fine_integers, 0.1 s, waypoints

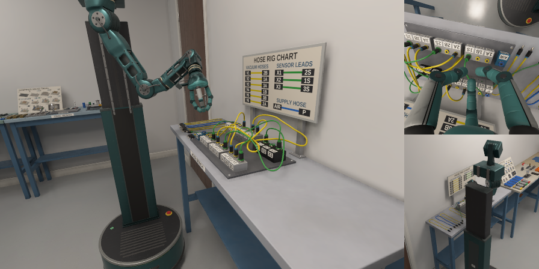R 335 363 1064, 16 13 -98, -93 35 -10, 19, tips 0 -18 153, 15 9 153, -15 9 153. Base. Camera 1209 68 1230, -91 29 -30, 32 94 -6
33534,36278,106387,-16827,24058,275,1862,0,-1770,15268,1529,883,15292,-1513,874,15251,0,0,0

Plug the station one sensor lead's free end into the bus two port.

28632,36994,106396,-18068,23502,135,1836,0,-1770,15230,1499,908,15295,-1527,939,15221,-80,0,0
